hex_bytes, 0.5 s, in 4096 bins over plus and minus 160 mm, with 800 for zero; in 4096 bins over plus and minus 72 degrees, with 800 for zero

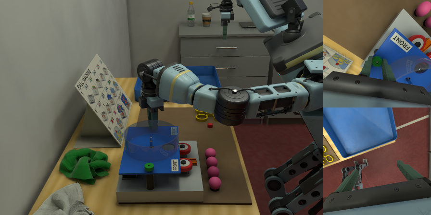R 324 438 1832, 0 100 0, 16 0 99, 110. L -49 591 1116, 0 100 0, 37 0 -93, 27. Base. Camera 728, -1 42 91, 100 3 0

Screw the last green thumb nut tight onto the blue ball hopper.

80080080080080080000080B7F98038027FFE92D77800800800
